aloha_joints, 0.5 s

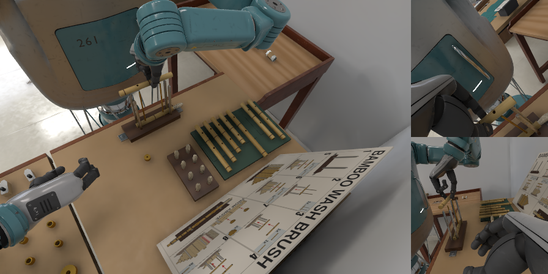R joints 97 59 -109 93 151 -71 -40, 375 -204 133, -71 27 -65, 35 94 0, 28, tips 15 26 124, 24 68 126, 6 68 125. L joints 86 17 -75 114 119 -99 -78, 274 44 170, 1 0 -100, 100 0 1, 2, tips 15 -35 124, 16 -59 125, 7 -45 62. Torso joints 264. Base. Camera 678 -138 586, -39 39 -84, 60 79 9
[1.493, 0.291, -1.313, 1.984, 2.076, -1.736, -1.355, 0.02, 0.015, -0.035, 0.124, 0.016, -0.059, 0.125, 0.007, -0.045, 0.062, 1.695, 1.025, -1.898, 1.629, 2.631, -1.240, -0.702, 0.29, 0.015, 0.026, 0.124, 0.024, 0.068, 0.126, 0.006, 0.068, 0.125, 0.264, 0.000, 0.000, 0.000]

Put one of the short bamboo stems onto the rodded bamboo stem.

[1.522, 0.327, -1.331, 2.073, 2.005, -1.659, -1.292, 0.01, 0.018, -0.050, 0.119, 0.019, -0.045, 0.119, 0.007, -0.045, 0.062, 1.698, 1.027, -1.897, 1.632, 2.630, -1.240, -0.699, 0.29, 0.015, 0.026, 0.124, 0.024, 0.068, 0.125, 0.006, 0.068, 0.125, 0.263, 0.000, 0.000, 0.000]
